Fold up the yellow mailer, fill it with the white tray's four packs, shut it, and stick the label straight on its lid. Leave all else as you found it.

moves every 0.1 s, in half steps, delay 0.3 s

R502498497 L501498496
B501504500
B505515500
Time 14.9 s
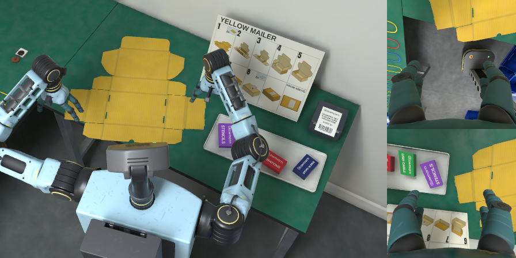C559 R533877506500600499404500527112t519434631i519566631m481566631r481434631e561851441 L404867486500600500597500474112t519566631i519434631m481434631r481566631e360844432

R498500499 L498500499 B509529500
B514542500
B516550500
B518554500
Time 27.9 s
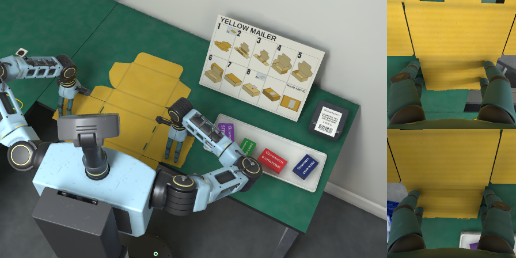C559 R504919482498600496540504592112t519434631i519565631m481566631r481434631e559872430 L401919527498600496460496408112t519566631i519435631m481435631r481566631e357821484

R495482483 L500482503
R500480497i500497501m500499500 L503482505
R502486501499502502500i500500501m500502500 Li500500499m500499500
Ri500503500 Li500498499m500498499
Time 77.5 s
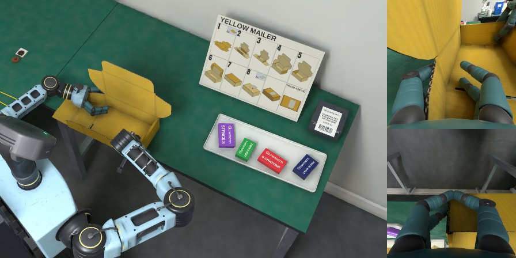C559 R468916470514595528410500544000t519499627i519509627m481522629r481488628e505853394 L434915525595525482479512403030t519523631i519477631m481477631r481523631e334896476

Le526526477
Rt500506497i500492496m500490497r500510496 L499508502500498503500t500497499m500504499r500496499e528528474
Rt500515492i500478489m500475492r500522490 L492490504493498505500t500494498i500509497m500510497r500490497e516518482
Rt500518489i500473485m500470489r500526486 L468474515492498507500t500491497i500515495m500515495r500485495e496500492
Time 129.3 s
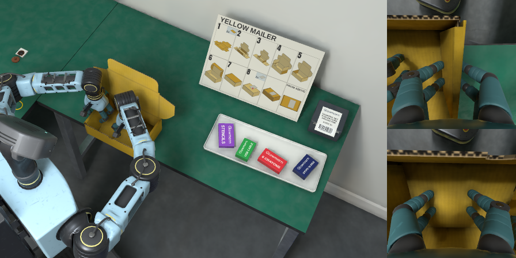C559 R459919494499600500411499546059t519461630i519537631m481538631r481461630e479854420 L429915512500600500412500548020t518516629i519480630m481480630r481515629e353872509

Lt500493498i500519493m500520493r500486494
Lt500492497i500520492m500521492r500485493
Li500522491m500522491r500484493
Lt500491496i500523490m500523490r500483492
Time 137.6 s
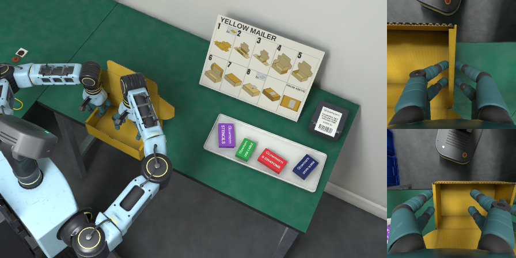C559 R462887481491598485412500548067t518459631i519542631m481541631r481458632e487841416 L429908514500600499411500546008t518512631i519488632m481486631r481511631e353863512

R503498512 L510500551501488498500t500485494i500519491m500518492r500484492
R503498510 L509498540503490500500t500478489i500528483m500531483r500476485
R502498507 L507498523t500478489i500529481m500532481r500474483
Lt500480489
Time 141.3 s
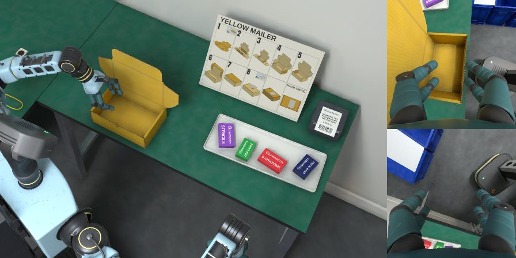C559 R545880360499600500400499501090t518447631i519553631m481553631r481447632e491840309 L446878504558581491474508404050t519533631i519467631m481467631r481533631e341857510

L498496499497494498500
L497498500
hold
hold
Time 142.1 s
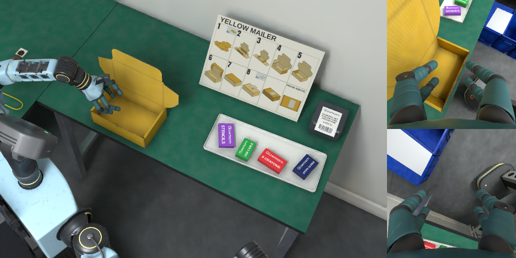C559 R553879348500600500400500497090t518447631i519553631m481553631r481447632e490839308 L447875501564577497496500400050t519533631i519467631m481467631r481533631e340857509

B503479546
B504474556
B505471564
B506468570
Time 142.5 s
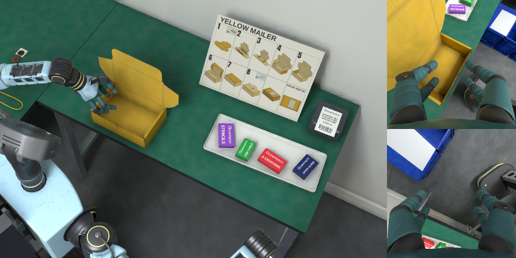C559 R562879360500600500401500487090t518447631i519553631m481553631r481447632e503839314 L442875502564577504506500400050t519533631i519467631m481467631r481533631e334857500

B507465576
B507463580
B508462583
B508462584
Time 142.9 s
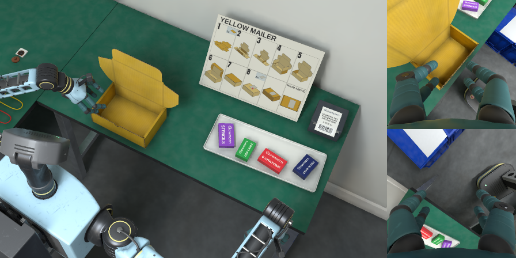C559 R576879386500600500405500468090t518447631i519553631m481553631r481447632e527839330 L430875502562577516525500403050t519533631i519467631m481467631r481533631e325857479

B508461584
B507462582
B507464579
B506466575
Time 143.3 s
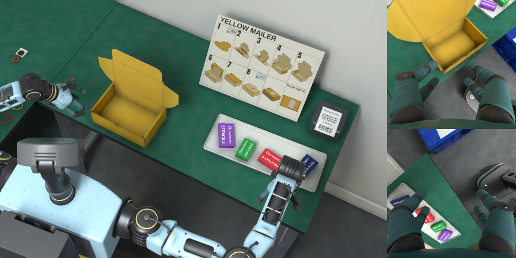C559 R585879421500600500416500446090t518447631i519553631m481553631r481447632e552839354 L417875498556577530548500412050t519533631i519467631m481467631r481533631e320857451

B506469569
B505472562
B505476553
B503480544
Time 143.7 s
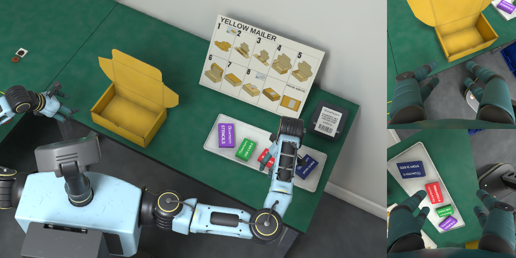C559 R587879454499600500429500429090t518447631i519553631m481553631r481447632e568839381 L405875493548577542566500425050t519533631i519467631m481467631r481533631e321857425

B502484534
B501489523
B501494512
hold
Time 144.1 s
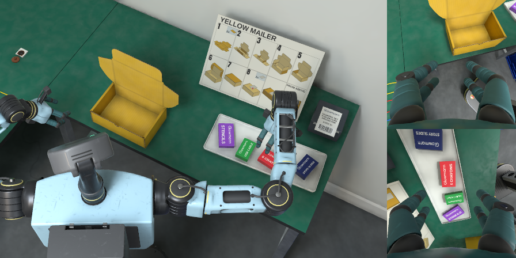C559 R584879475500600500440500420090t518447631i519553631m481553631r481447632e575839399 L399875488542577548576500435050t519533631i519467631m481467631r481533631e324857410

hold
hold
hold
R501504496t500501500
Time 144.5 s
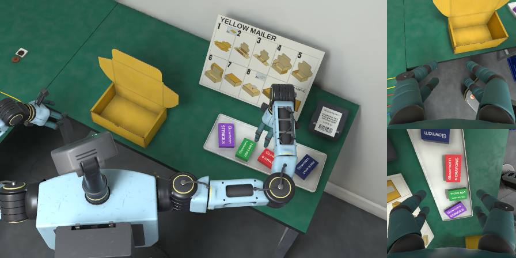C559 R583879477500600500441500419090t518447631i519553631m481553631r481447632e576839402 L398875487541577549576500436050t519533631i519467631m481467631r481533631e325857408

R509526489t500512500i500489500m500489500r500510500
R516552480
R525574471t500505500m500490500r500510500
R529586467t500505500i500492500m500492500r500508500
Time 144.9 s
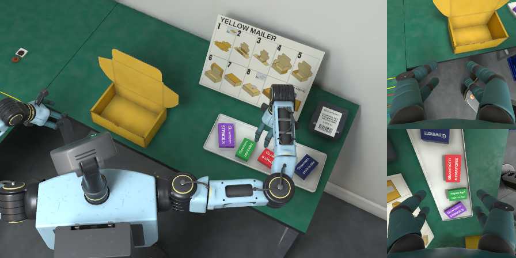C559 R584880476500600500441500419086t518449631i519552631m481552631r481448632e576839402 L398875487541577549576500436050t519533631i519467631m481467631r481533631e325857408

R532590466t500502500i500498500m500498500r500503500
R529586467t500507500i500492500m500491500r500508500
R523562475501502498500t500501500i500501500m500501500r500500499
Rt500499500
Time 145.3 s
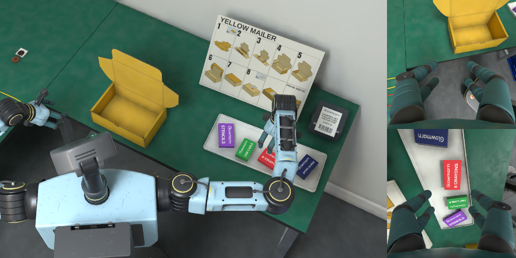C559 R588892472499600500441499419066t518458631i519541632m481541631r481459632e576839397 L398875487541577549576500435050t519533631i519467631m481467631r481533631e325857408

hold
Rr500498500
hold
hold
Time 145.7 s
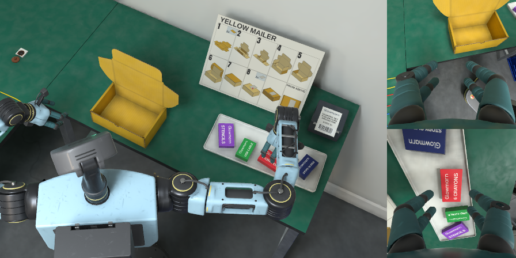C559 R591900469500600500440500420065t518459631i519541632m481541632r481460631e576839394 L398875487541577549576500436050t519533631i519467631m481467631r481533631e325857408

hold
hold
R496498499
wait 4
R498532499
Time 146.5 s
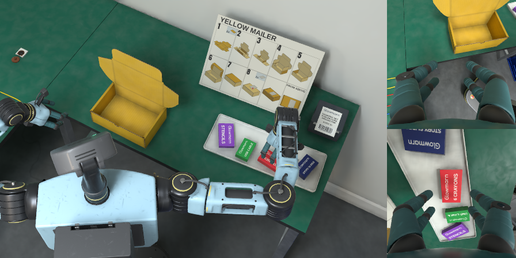C559 R590900469500600500440500420067t518459631i519541632m481542631r481458631e576839394 L398875487541577549576500436050t519533631i519467631m481467631r481533631e325857408

R498562499
R498578499
R498572499
R498560499
R498550499
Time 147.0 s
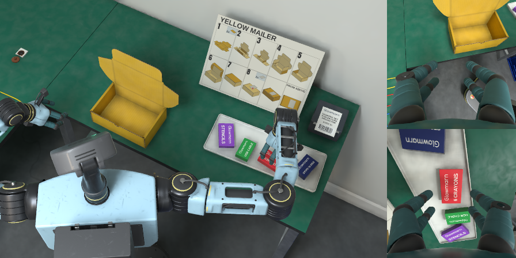C559 R590907470500600500440500420067t518459631i519542632m481542631r481458631e576839396 L398875487541577549576500436050t519533631i519467631m481467631r481533631e325857408

R498534499
hold
R500506497
hold
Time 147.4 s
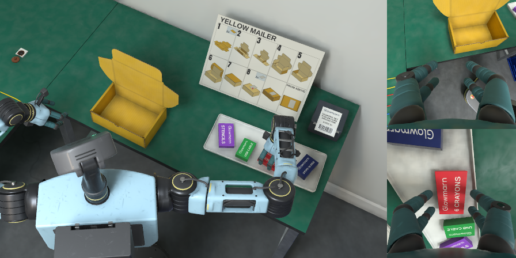C559 R590915470500600500440500420067t518459631i519542632m481542631r481458631e576840398 L398875487541577549576500436050t519533631i519467631m481467631r481533631e325857408

hold
hold
Rt500506500i500495500m500495500r500506500
Rt500512500i500489500m500489500r500512500
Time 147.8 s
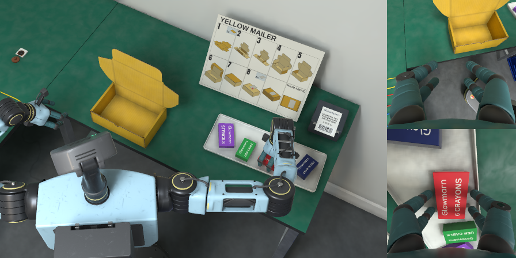C559 R590917470500600500440500420067t518459631i519542632m481542631r481458631e576840398 L398875487541577549576500436050t519533631i519467631m481467631r481533631e325857408

Rt500512500i500489500m500489500r500512500
Rt500512500i500489500m500489500r500512500
Rt500502499i500496499m500497499r500503499
Rt500506498i500488498m500488498r500510498
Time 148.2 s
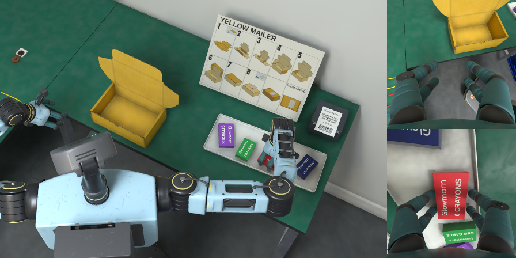C559 R590917470500600500440500420052t518467631i519536632m481535632r481466631e576840398 L398875487541577549576500436050t519533631i519467631m481467631r481533631e325857408

Rt500511497i500479495m500480495r500517496
Rt500514497i500477495m500478495r500521495
Ri500478495
Ri500479495
R498494499
R498476499
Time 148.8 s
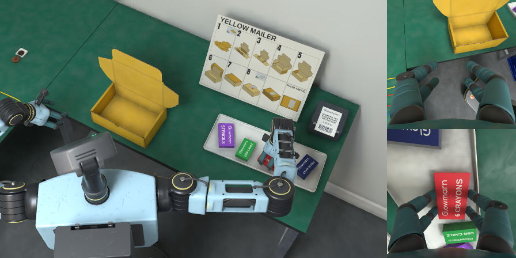C559 R590917470500600500440500420050t518468631i519534631m481533631r481468631e576840398 L398875487541577549576500436050t519533631i519467631m481467631r481533631e325857408

R498454499
R494420498e499498482
R486396499500506500500e499500482
R447398499500526500500e499504482
R405416501500550500500e499500489
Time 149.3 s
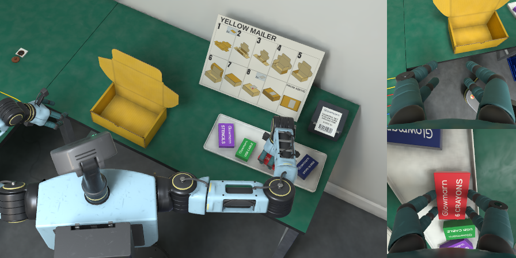C559 R590912470500600500440500420049t518468631i519534631m481533631r481468631e576839396 L398875487541577549576500436050t519533631i519467631m481467631r481533631e325857408

R362442504500570500500e500500497
R337460504499584502500
R319472503499592502500
R314478501500596503500
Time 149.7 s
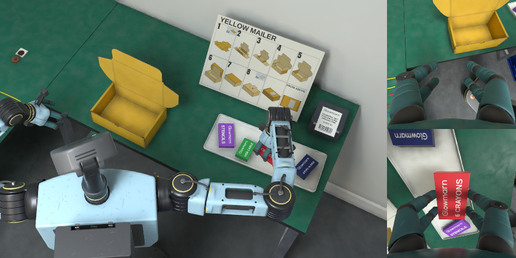C559 R579898470501600501426501433049t518468631i519534631m481533631r481468631e576839393 L398875487541577549576500436050t519533631i519467631m481467631r481533631e325857408

R311480501500598503500
R311482501500598503500
R311482501500598503500
R311482504499598504500
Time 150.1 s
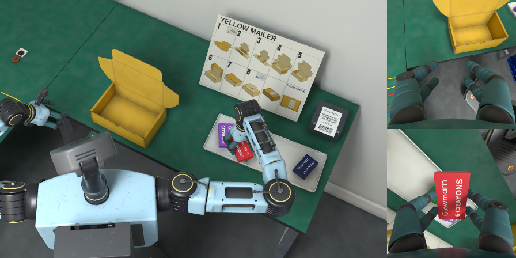C559 R552894471501600501403501475049t518468631i519534631m481533631r481468631e576839399 L398875487541577549576500436050t519533631i519467631m481467631r481533631e325857408

R311484514499588504500
R313486528500576503500e446516669
R319492549500552503500e423516676
R330496567500532503500e405508669
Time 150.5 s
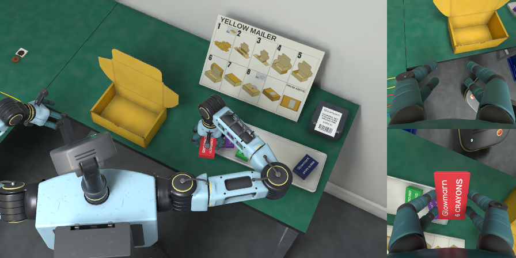C559 R524891473501600500403501525049t518468631i519534631m481533631r481468631e574841416 L398875487541577549576500436050t519533631i519467631m481467631r481533631e325857408

R341500579500516503500
R348502587
R352502587
R352502587
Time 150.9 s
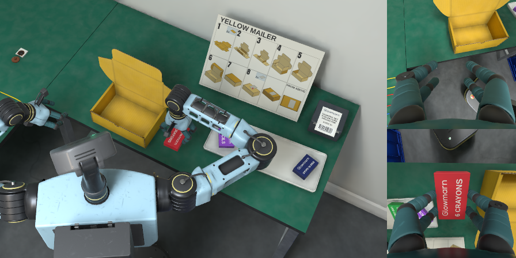C559 R498891482501600499412501547049t518468631i519534631m481533631r481468631e562843442 L398875487541577549576500436050t519533631i519467631m481467631r481533631e325857408

R354502589
R354504589
R354504589
R358508587
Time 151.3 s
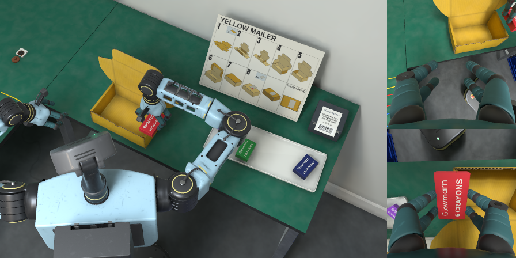C559 R476891496501600499412501548049t518468631i519534631m481533631r481468631e542844460 L398875487541577549576500436050t519533631i519467631m481467631r481533631e325857408

R377524576e351498531
R401544565
R437570545
R469592527
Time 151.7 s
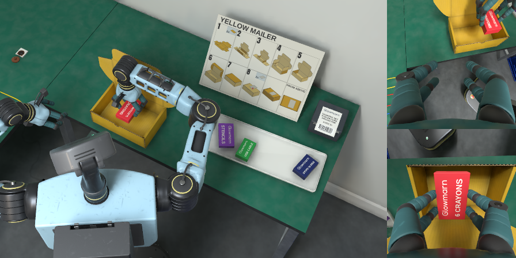C559 R455892510501600498412502548049t518468631i519534631m481533631r481468631e518844468 L398875487541577549577500436050t519533631i519467631m481467631r481533631e325857408

R490600515
R501600508
R503584505
R502568501
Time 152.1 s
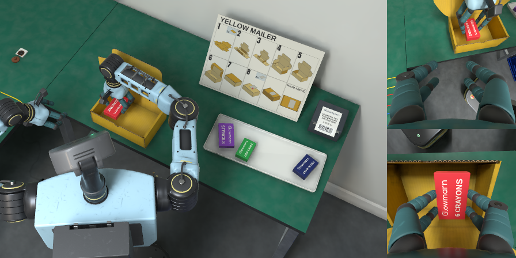C559 R448904516501600499412501548049t518468631i519534631m481533631r481468631e508848469 L398875487541577549576500436050t519533631i519467631m481467631r481533631e325857408

R501542498
R502522497
hold
hold
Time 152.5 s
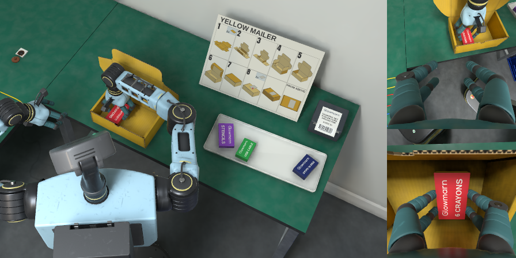C559 R448916517500600500412500548049t518468631i519534631m481533631r481468631e506854468 L398875487542577549576500436050t519533631i519467631m481467631r481533631e325857408

hold
hold
hold
hold
R504498498
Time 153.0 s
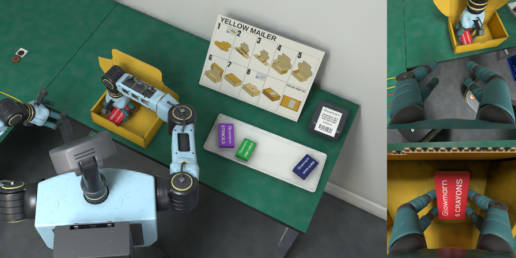C559 R448917517500600500412500548049t518468631i519534631m481533631r481468631e507854468 L398875487542577549576500436050t519533631i519467631m481467631r481533631e325857408

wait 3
Rt500510498i500484497m500485497r500515497
R502500497t500503499i500495499m500495499r500505499
Rt500499500i500501500m500501500r500499500
Rt500497500i500503500m500503500r500497500
Rt500495500i500505500m500505500r500495500
Rt500482500i500517500m500517500r500483500
Rt500483500r500483500
Rt500488500i500511500m500512500r500487500
Rm500504500r500495500
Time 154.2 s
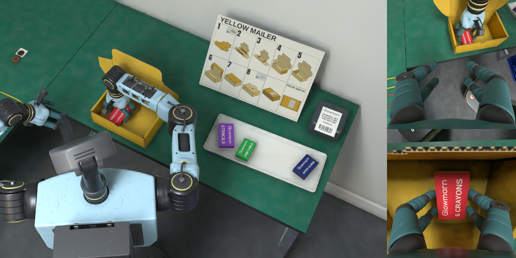C559 R448917517500600500412500548058t518464631i519538631m481538631r481463631e507854468 L398875487542577549576500436050t519533631i519467631m481467631r481533631e325857408

hold
R501492498
R501456496e505476504
R501414493e511454506
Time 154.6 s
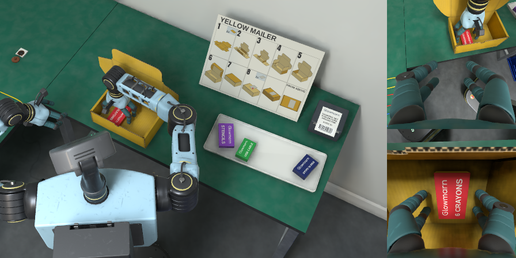C559 R448917517500600500412500548086t518449631i519551631m481551631r481449631e507854468 L398875487542577549576500436050t519533631i519467631m481467631r481533631e325857408

R506378482e522440507
R516366467e538442504
R554390444
R596424423
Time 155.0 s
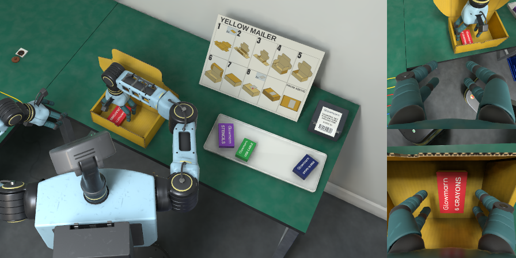C559 R448908516500600500412500548086t518449631i519551631m481551631r481449631e509849469 L398875487542577549576499436050t519533631i519467631m481467631r481533631e325857408

R636458408
R656476399
R664486395
R665490393e661496408
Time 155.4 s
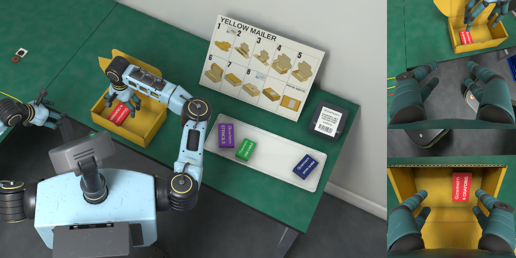C559 R458893507500600501412499548086t518449631i519551631m481551631r481449631e525845467 L398875487542577549576499435050t519533631i519467631m481467631r481533631e325857408

R665492393e652490391
R665492393
R669494399497498498500
R672496414497492498500
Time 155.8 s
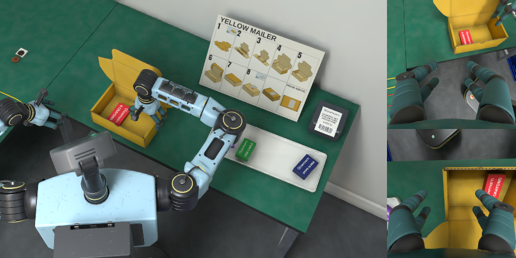C559 R483892491499600502412498548086t518449631i519551631m481551631r481449631e550844454 L398875487542577549576499435050t519533631i519467631m481467631r481533631e325857408

R674506454497478498500
R675514498497464498500
R673524542497452498500
R671528571497446498500
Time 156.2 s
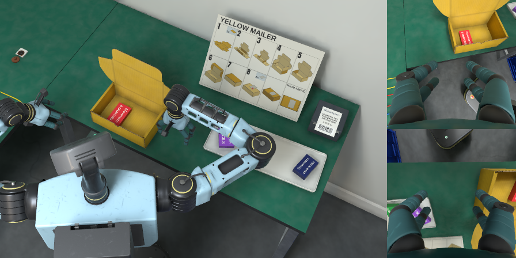C559 R508891478499600502410499544086t518449631i519551631m481551631r481449631e569843431 L398875487542577549576500435050t519533631i519467631m481467631r481533631e325857408

R670530585500440497500
R661530586500442497500
R623522564502456497500
hold
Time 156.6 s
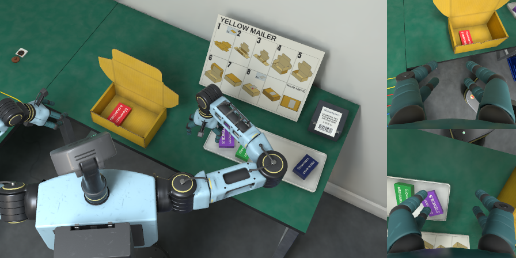C559 R534895486499600500402499519086t518449631i519551631m481551631r481449631e573843421 L398875487542577549576500436050t519533631i519467631m481467631r481533631e325858408

hold
R512500504
hold
hold
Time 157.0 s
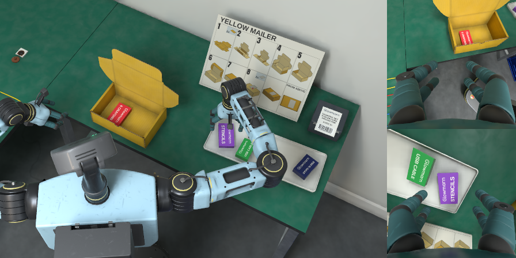C559 R549898494499600500400499501086t518449631i519551631m481551631r481449631e573843421 L398875487541577549576500436050t519533631i519467631m481467631r481533631e325857408

hold
hold
hold
R497500498
hold
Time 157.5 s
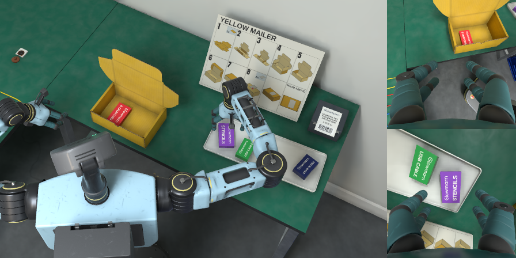C559 R549898495500600500400500500086t518449631i519551631m481551631r481449631e573843421 L398875487541577549576500436050t519533631i519467631m481467631r481533631e325858408

R496500499
hold
R498498499
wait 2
R502526494t500506500i500496500m500496500r500504500
R503552490
R504572488498498499500t500506500i500496500r500504500
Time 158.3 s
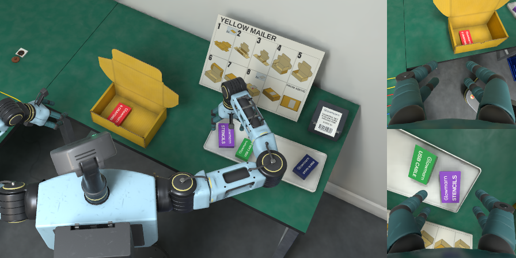C559 R549898495500600500400500500086t518449631i519551631m481551631r481449631e573844422 L398875487541577549576500436050t519533631i519467631m481467631r481533631e325858408

R503574490t500504500i500496500m500496500r500505500
R503566492i500496500m500496500
R502558494500500500500i500496500m500496500r500504500
R499550494t500505500i500494500m500495500r500505500
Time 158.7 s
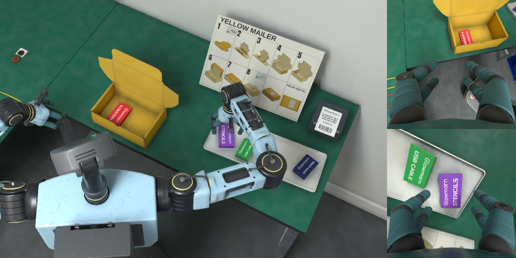C559 R550907494500600500400500500076t518455631i519547631m481547631r481453631e573845421 L398875487541577549576500436050t519533631i519467631m481467631r481533631e325857408

R498544496t500501500i500498500m500498500r500501500
R500530497
Rt500498500
hold
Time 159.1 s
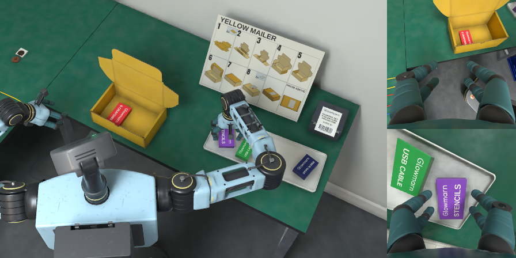C559 R550915493500600499400500500067t518459631i519542631m481543631r481458631e573846422 L398875487541577549576500436050t519533631i519467631m481467631r481533631e325857408

hold
R498500499
hold
Rt500506500i500494500m500495500r500506500
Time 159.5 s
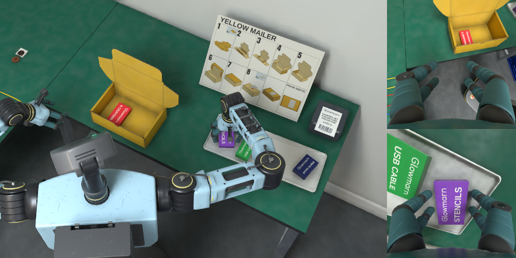C559 R550917493500600500400500500069t518457631i519542631m481543631r481457631e573847422 L398875487541577549576500436050t519533631i519467631m481467631r481533631e325857408

Rt500512500i500488500m500489500r500512500
R500498497t500512500m500489500
Rt500512500i500488500m500488500r500512500
Rt500502500i500496500m500497500r500503500
Rt500506499i500488498m500489498r500510498
Rt500511498i500480496m500481496r500518496
